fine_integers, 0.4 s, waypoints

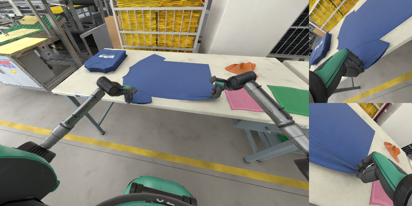R 652 -243 829, -1 1 -100, 100 0 -1, 1, tips 16 36 124, 24 52 126, 5 52 125, -12 48 122, -28 88 110. L 520 258 829, -1 -1 -100, -100 -1 1, 0, tips 14 -42 125, 20 -55 126, 4 -52 125, -12 -47 122, -28 -88 110. Base. Head 12 41. Camera 139 17 1286, 64 15 -75, 20 -98 -3
65185,-24268,82917,-22134,-22119,32,78,1644,3611,12415,2408,5170,12570,522,5208,12545,-1229,4754,12203,-2781,8804,10961,51984,25822,82895,22245,-21998,-64,0,1417,-4177,12480,2029,-5490,12622,407,-5224,12493,-1212,-4663,12190,-2793,-8795,10965,0,0,0,2013,7216

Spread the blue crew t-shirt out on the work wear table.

60950,-24338,83197,-22096,-22095,63,0,1927,6797,10869,1902,3440,11749,501,4286,12033,-1228,4740,12198,-2772,8900,10961,47573,25928,83351,22213,-21989,-111,0,1909,-7545,10750,1908,-3486,11700,499,-4343,12026,-1215,-4669,12194,-2790,-8894,10964,1,-10,0,2030,7203
